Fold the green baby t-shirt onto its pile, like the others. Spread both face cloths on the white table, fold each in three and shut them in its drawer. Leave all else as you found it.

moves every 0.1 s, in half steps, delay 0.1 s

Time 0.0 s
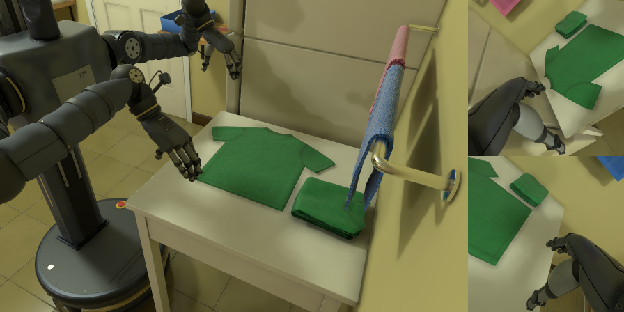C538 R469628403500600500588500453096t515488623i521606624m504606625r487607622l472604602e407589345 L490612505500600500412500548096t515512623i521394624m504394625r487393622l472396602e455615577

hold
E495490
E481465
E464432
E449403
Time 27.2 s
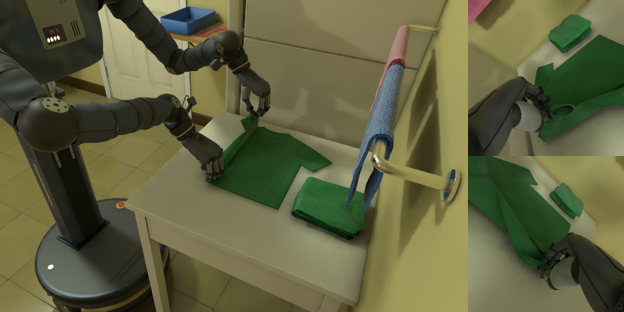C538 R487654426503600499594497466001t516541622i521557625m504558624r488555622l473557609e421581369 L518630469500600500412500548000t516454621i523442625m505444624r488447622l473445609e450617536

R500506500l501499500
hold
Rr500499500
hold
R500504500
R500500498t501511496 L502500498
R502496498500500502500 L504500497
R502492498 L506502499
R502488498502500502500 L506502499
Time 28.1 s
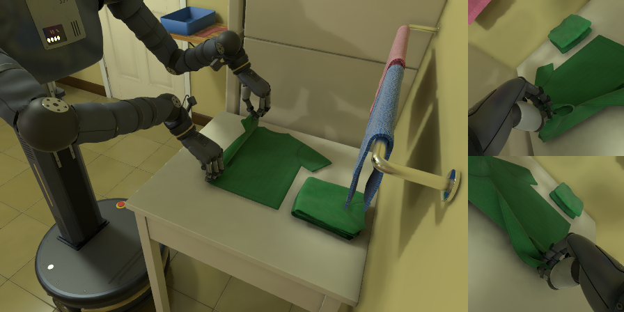C538 R487653425502600499594498466001t516542622i521558625m504559624r488555622l473557609e421580369 L519630468500600500412500548000t516454621i523442625m505444624r488447622l473445609e451617535

R504486497m500497499 L505500497
R505488497500500502500 L507500494
R505488497 L511502494
R505488497500502502500 L513504493
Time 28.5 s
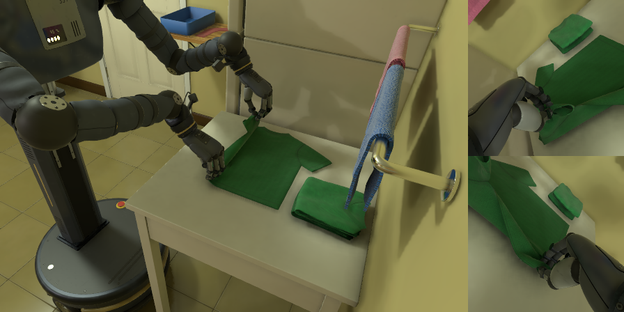C538 R488651425501600500594499466001t516542622i521558625m504558624r488555622l473557609e422578368 L521630468500600500412500548000t516454621i523442625m505444624r488447622l473445609e452616534

R507490494 L515504493
R509492494500504502500 L517508493
R511494492 L522514489
R513494491500504500500 L526520487
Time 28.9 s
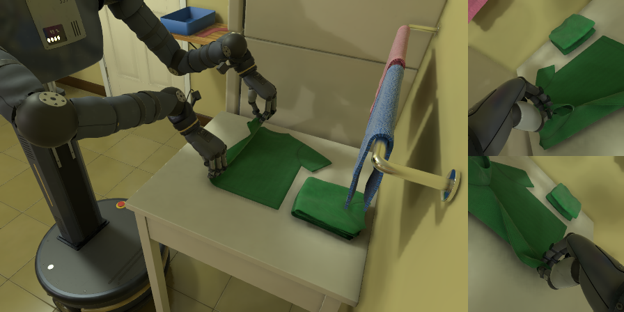C538 R490649424499600500593501463001t516542622i521558625m504558624r488555622l473557609e422577369 L524632466500600500412500548000t516454621i523442625m505444624r488447622l473445609e454616531

R514494491500504500500 L529524484
R517494493500504500500 L527526484
R515498493500504500500 L524528489
R513500493500504500500 L521526492
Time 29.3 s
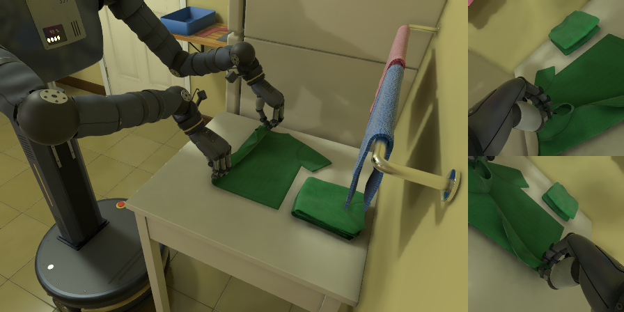C538 R493647422499600500592501461001t516542622i521558625m504558624r488555622l473557609e423576369 L530637463500600500412500548000t516454621i523442625m505444624r488447622l473445609e456616528

R513504493 L517526493
R513506493500502498500 L513526491
R511510492 L511526494
R509510494500502500500 L511524496
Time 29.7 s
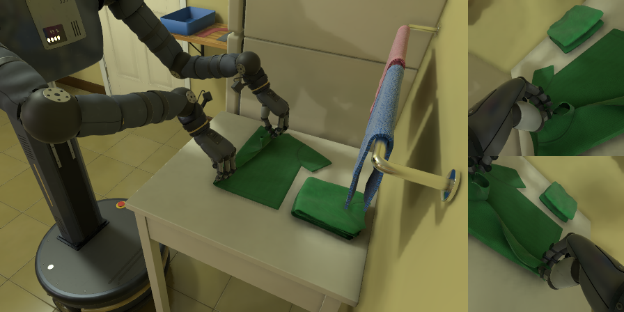C538 R496649420500600500591500459001t516542622i521558625m504558624r488555622l473557609e424577370 L534643461500600500412500548000t516454621i523442625m505444624r488447622l473445609e456616525

R509510494 L509524496
R507510496500502500500 L507522496
R507510496500502500500 L504518497
R505506497 L504512497
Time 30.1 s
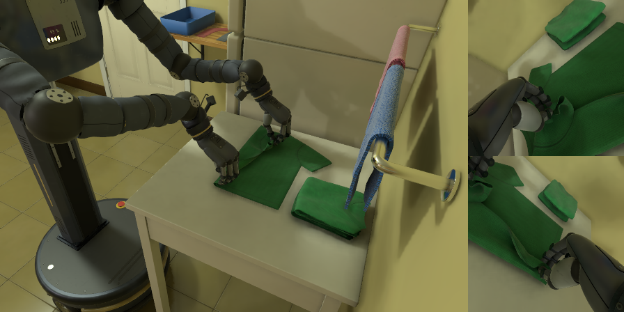C538 R498651419500600500591500457001t516542622i521558625m504558624r488555622l473557609e424578372 L536648460500600500412500548000t516454621i523442625m505444624r488447622l473445609e456617524

L502506500500498500500
L500500500
hold
hold
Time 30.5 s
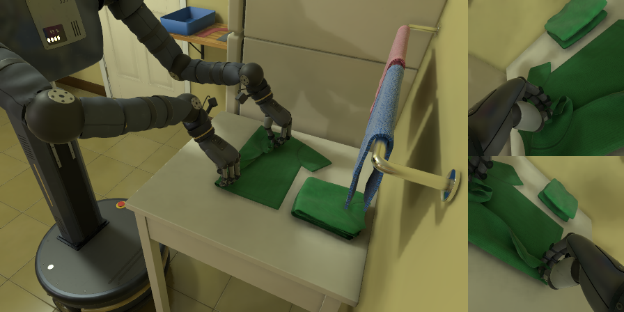C538 R498651419500600500590500457001t516542622i521558625m504558624r488555622l473557609e424578372 L536649460500600500412500547000t516454621i523442625m505444624r488447622l473445609e456617524

hold
Lt502480490i497516494m500506498
R500502500 L500500500t502484492i497514495m500505498
Rt501510497 L500502500t501486494i497513496m500504499
R502500500t501509497i500493498 L502502500t501495498i498508498m500502500r500498500l500498500
Rt500507497i500494498m500498499 Lt500507502i499501500m500497501r500494500l500494500
R504500499t500501499i500497499m500499500r500502500l500502500 L504500497t500511503i500498500m500496501r500493500
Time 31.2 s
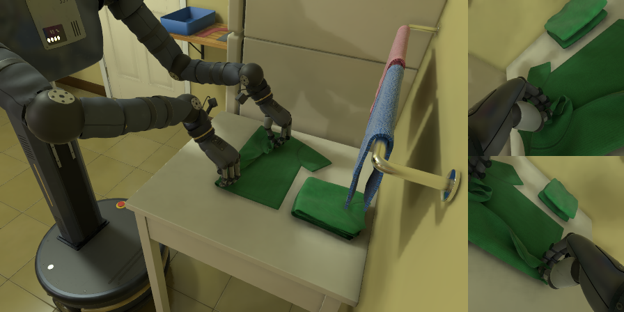C538 R498652419500600500590500457001t516542623i521558625m504558625r488555622l473557609e424578372 L537650460500600500412500547000t515455622i521442626m504444625r488446622l473444609e456617523

R505500497t499492502i500502500m500503501r500507500l500506500 L504500497t500514503i500495500m500493501r500493500l500494500
R505500497t499490502i500504500m500504501r500508500 L505502497t500511502i500495500l500495500
R505500497t499487502i500508501m500506501r500508500l500509500 L505502497t500507500i500495500m500495500r500495500l500494500
R507500496t500491501i500506501m500504500 L507500496
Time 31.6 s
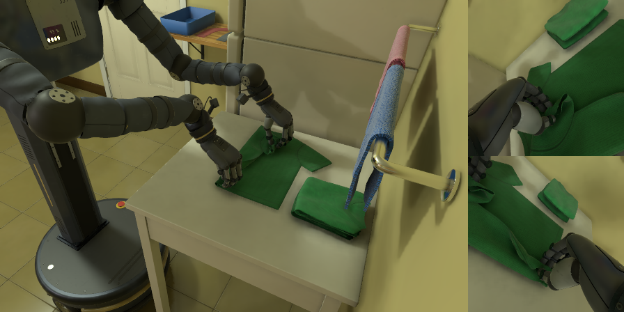C538 R500652418500600500590500457011t515535624i521560625m504561625r488561622l473562609e424578372 L538650459500600500412500547016t515469625i521438626m504437626r488438622l473437609e457616522

R509500494t500493500i500506500m500505500r500505500l500507500 L507500496t500504500i500495500m500496500r500494500l500494500
R509500494500502498500r500504500 L509500496t500503500l500496500
R511500494t500497500i500503500m500504500r500504500l500503500 L511500496t500504500i500496500m500496500r500496500l500496500
R513500493500500500500l500502500 L513498493
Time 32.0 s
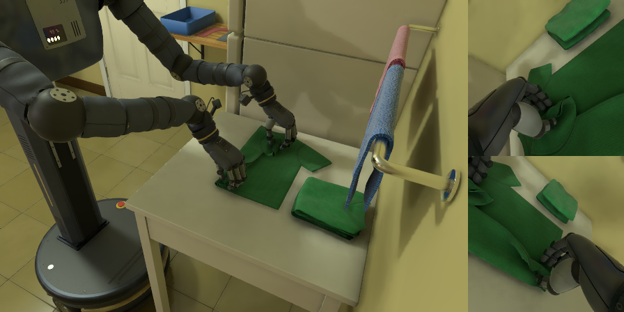C538 R502652417500600500590500457026t515526624i521567625m504567626r488567622l473570609e425578373 L540650459500600500412500547025t515473625i521433626m504433626r488432622l473430609e458616521

R516498491t500498500i500502500m500503500r500502500l500502500 L515498493t500503500i500497500m500496500r500497500l500497500
R518498490l500502500 L518500490
R520498490t500498500i500502500m500502500r500502500l500502500 L520498490t500503500i500497500m500497500r500497500l500497500
R520500490r500502500l500502500 L520498490
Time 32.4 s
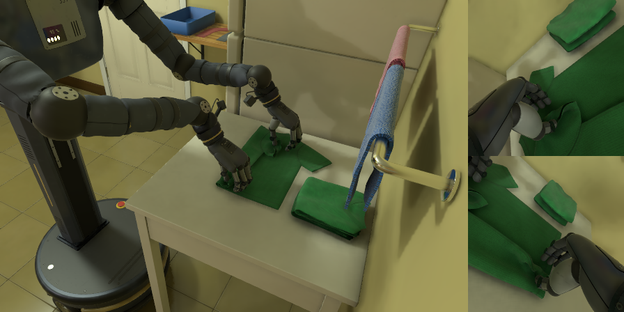C538 R505651415500600500590500457031t515524624i521569625m504570626r488570622l473572609e426577374 L543650457500600500412500547031t515476625i521430626m504429626r488429622l473427609e461614518

R518498488t500498500i500502500m500501500r500502500 L519496492t500502500i500498500r500498500l500498500
R516496491 L517494494m500499500
R514492491 L517490494t500501500
R513486493 L515486495
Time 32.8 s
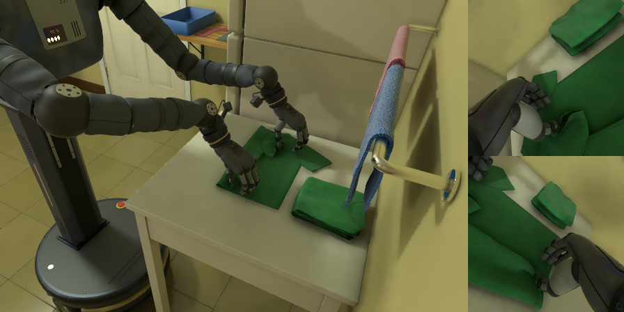C538 R509651413500600500590500457034t515522624i521571625m504571626r488572622l473573609e427577376 L547649455500600500412500547035t515478625i521428626m504428626r488427622l473425609e464612515

R513478493 L515482495
R511474494 L513480495
R509474494 L511480496
R507474496 L512478498
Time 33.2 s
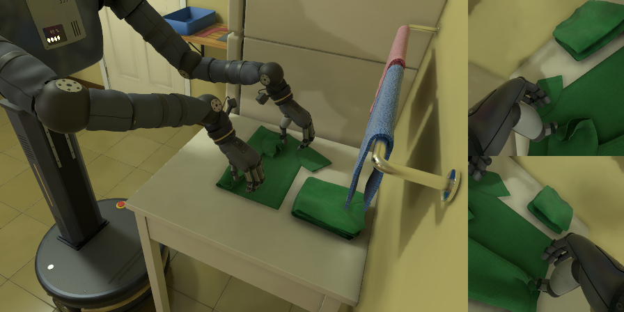C538 R512646412500600500590500457034t515522624i521571625m504571626r488572622l473573609e428574375 L551645454500600500412500547036t515479624i521428626m504427626r488427622l473425609e467610513

R507474496 L512480498
R505476497 L510482500
R504484497 L506486499
R502492498
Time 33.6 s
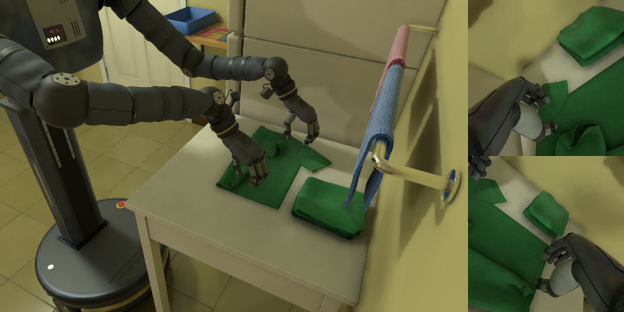C538 R514641411500600500590500457034t515522624i521571625m504571626r488572622l473573609e428571375 L553641454500600500412500547036t515479624i521427626m504427626r488427622l473425609e469608512

hold
L500500500
hold
B504500500
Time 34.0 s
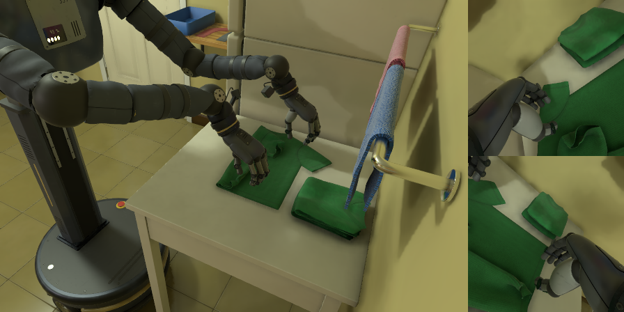C538 R514641411500600500590500457034t515522624i521571625m504571626r488572622l473573609e428571374 L553641454500600500412500547036t515479624i521427626m504427626r488427622l473425609e469608512

B517500500
B532500500
B540500500
B537500500
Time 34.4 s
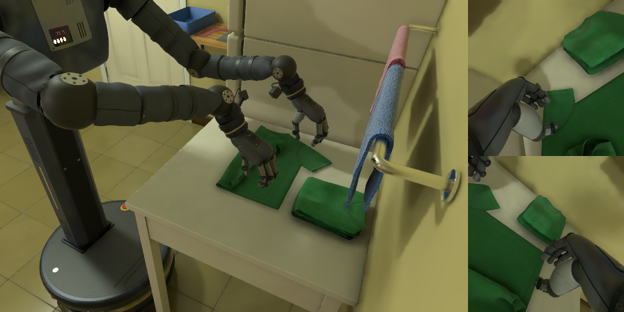C538 R524640405500600500590500457034t515522624i521571625m504571626r488572622l473573609e438571369 L563640448500600500412500547036t515479624i521427626m504427626r488427622l473425609e479608507

B526500500
hold
hold
hold
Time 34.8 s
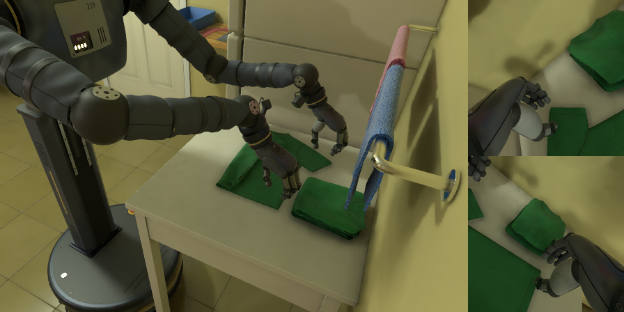C538 R532642401499600500590501457034t515522624i521572625m504571626r488572622l473573609e444570365 L571642444499600500412499547036t515479624i521427626m504427626r488427622l473425609e484608504

hold
hold
hold
hold
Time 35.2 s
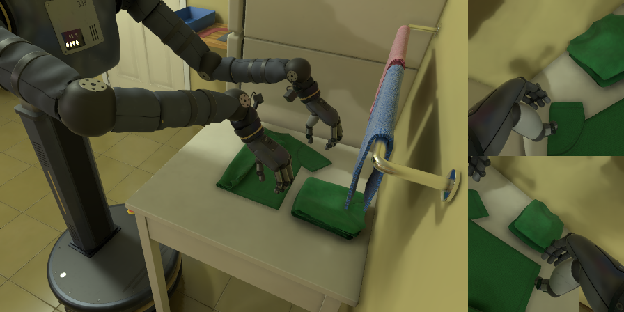C538 R529641402500600500590500457034t515522624i521572625m504571626r488572622l473573609e444571366 L569641445500600500412500547036t515479624i521427626m504427626r488427622l473425609e485608504

hold
hold
hold
R502506498 L502506500
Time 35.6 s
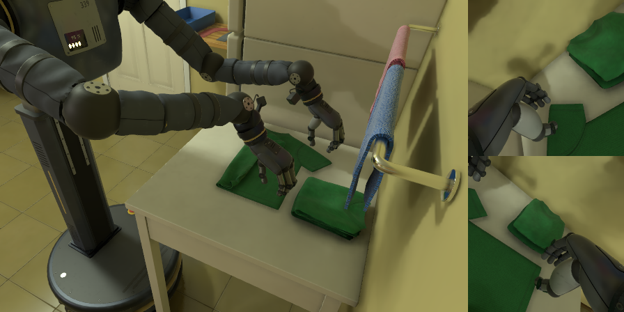C538 R529640402500600500590500457034t515522624i521572625m504571626r488572622l473573609e444571366 L569640445500600500412500547036t515479624i521427626m504427626r488427622l473425609e485608503

R505514497500500502500t500501500i500499500 L504514497500498500500
R504514497 L502514498
R500512500500502502500m500499500r500499500l500499500 L498512498500496500500
R500514500 L498514498
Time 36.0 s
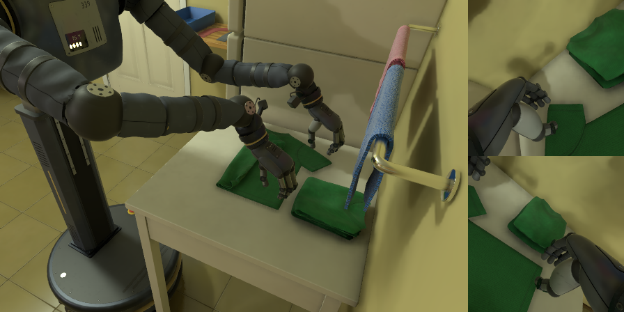C538 R530643402499600500590501457033t515523624i521571625m504571626r488572622l473573609e444572367 L570643445500600500411500546036t515479624i521427626m504427626r488427622l473425609e484608503

R502518498502500502500t500502500i500499500 L500518498500496500500
R504520497502500502500t500501500r500499500 L502520500500496500500
R502520498500502502500 L500520500500496500500
R500518500 L500518500
